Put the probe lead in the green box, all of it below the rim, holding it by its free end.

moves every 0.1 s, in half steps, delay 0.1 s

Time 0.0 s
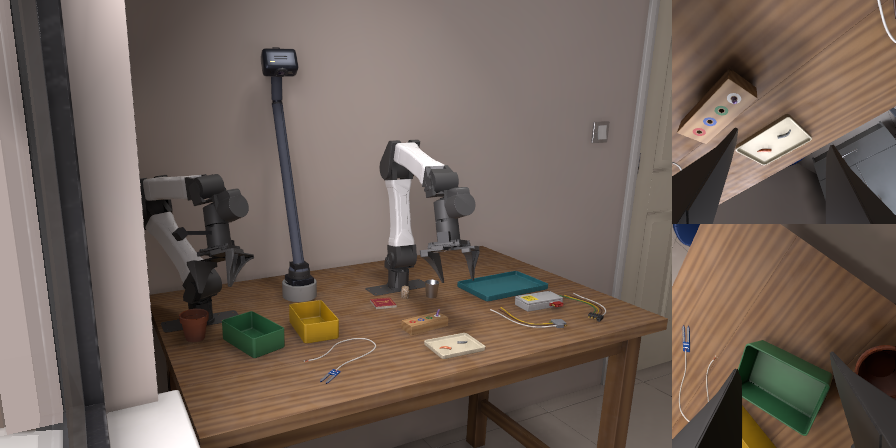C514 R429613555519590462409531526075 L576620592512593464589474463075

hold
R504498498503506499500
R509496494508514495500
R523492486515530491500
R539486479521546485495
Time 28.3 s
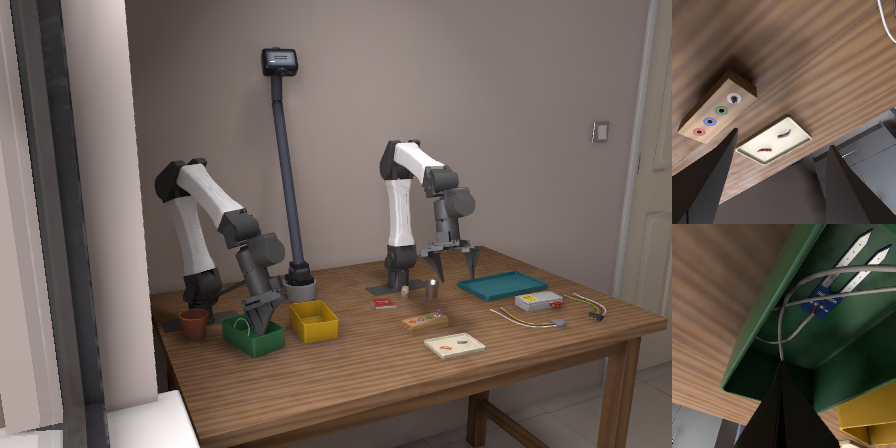C514 R454642555539591483514512598000 L576620592512593464589474463075

hold
hold
R498502499498498499511
hold
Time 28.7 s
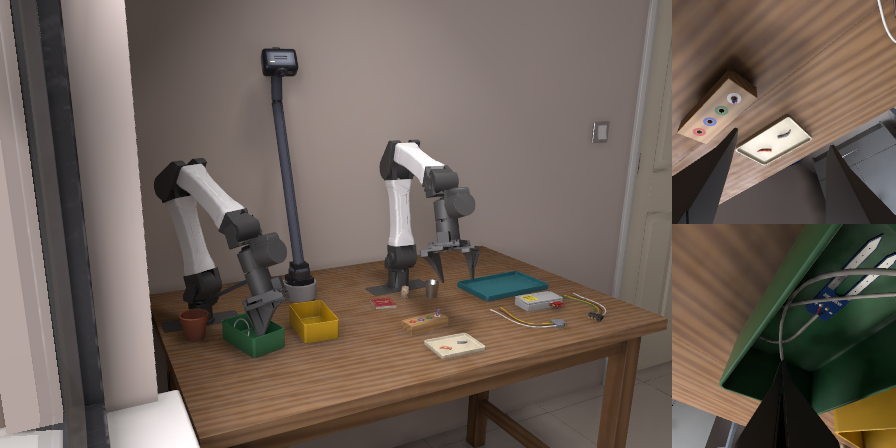C514 R454642555538591483512514598000 L576620592512593464589474463075

hold
hold
R500498500
R499492502497500501500
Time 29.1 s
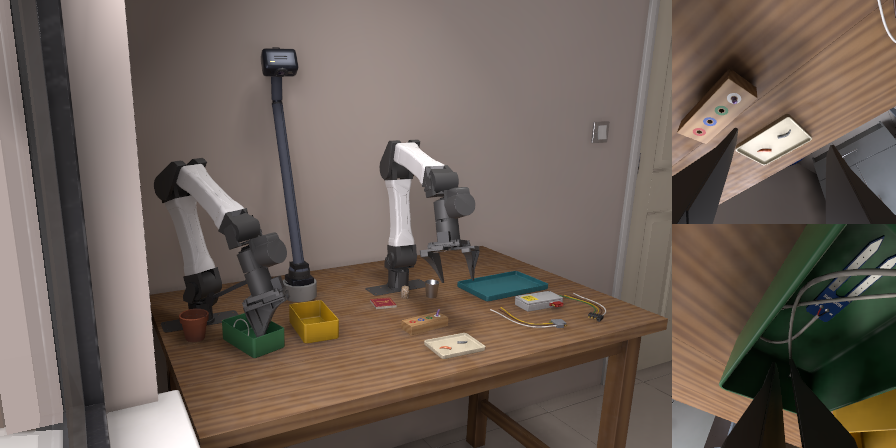C514 R454642555538591483511514598011 L576620592512593464589474463075

R493480503496500502500
R489456507496500507500
R485432509496502510533
R478410512499510513500
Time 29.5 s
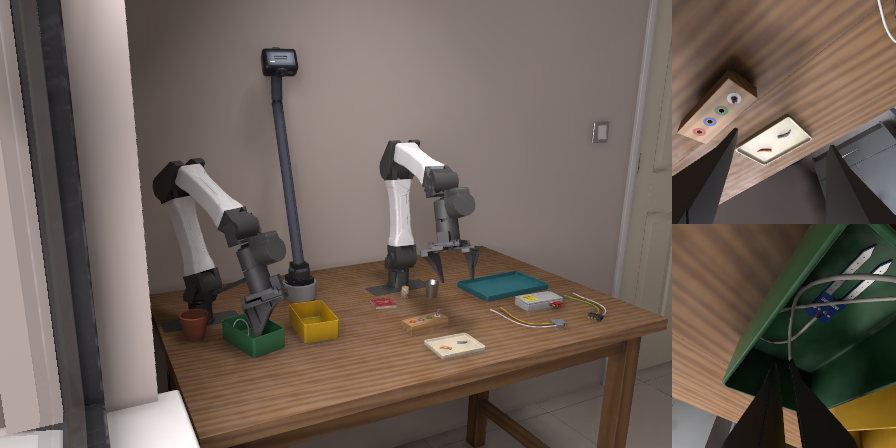C514 R452639557535592482511515598011 L576620592512593464589474463075

R466402517502520515540
R454410525508528517539
R445422532512534515524
R439438537513532513500
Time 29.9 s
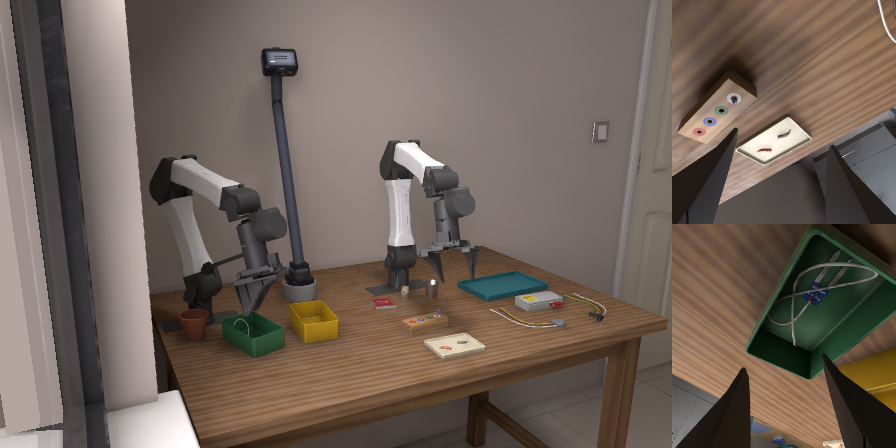C514 R446624559525595481521513597075 L576620592512593464589474463075

R439448537514528508500
R447464528510520506500
R462476519506512501500
R479486511
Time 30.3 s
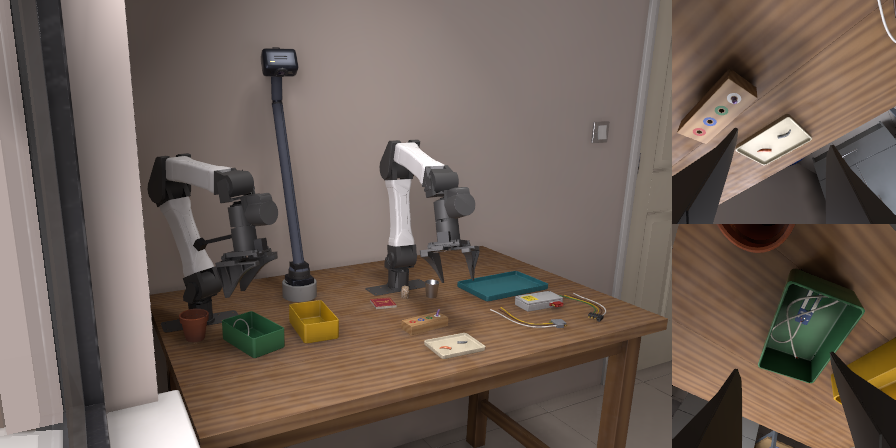C514 R437617565516598486533508594075 L576620592512593464589474463075

R491490506
hold
hold
hold
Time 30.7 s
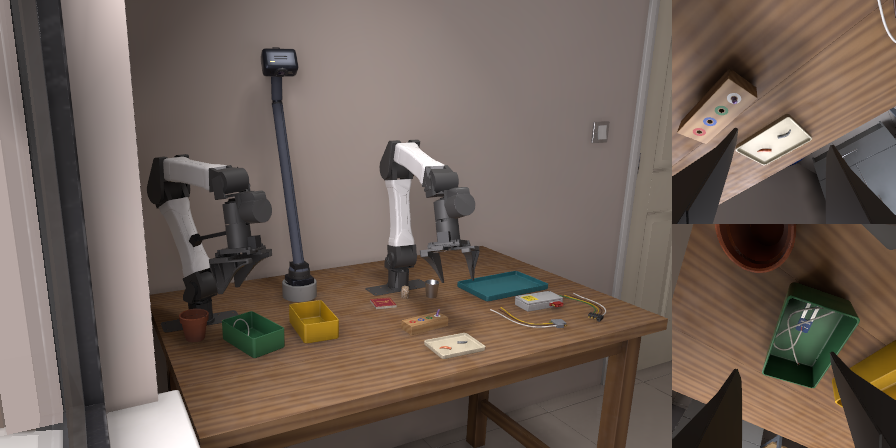C514 R435616566516598486535507593075 L576620592512593464589474463075

hold
hold
hold
hold
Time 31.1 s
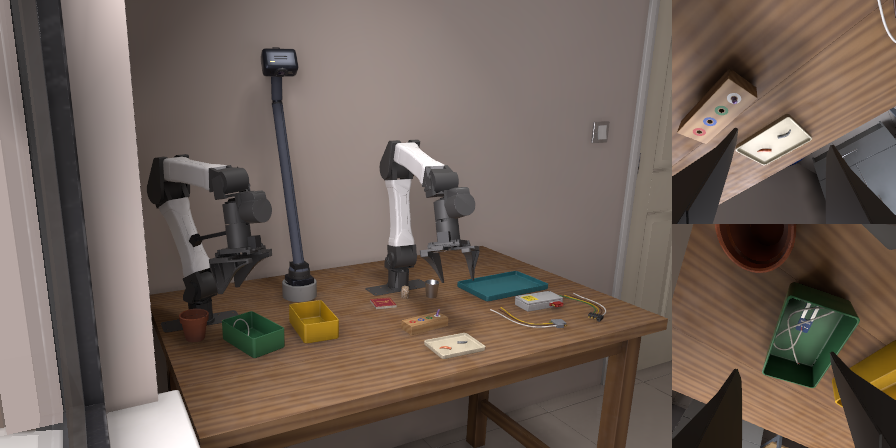C514 R435616566516598486535507593075 L576620592512593464589474463075

hold
hold
